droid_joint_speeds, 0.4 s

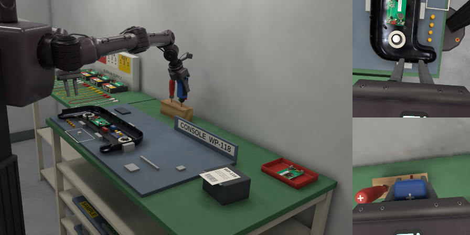R joints 97 31 -116 33 -63 4 134, 722 -470 165, 34 -26 -90, -61 -79 0, 42. L joints 105 21 -117 84 -60 34 31, 506 42 130, -20 -28 -94, -81 58 0, 30. Torso joints 772. Base. Camera -1024 -943 664, 90 26 -34, 29 -95 4

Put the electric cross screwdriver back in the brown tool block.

[0.00, 0.01, 0.00, 0.02, 0.00, -0.01, 0.01, 0.71, 0.00, 0.00, 0.00, 0.00, 0.00, 0.00, 0.00, 0.73, 0.000, 0.000, 0.000, 0.000]
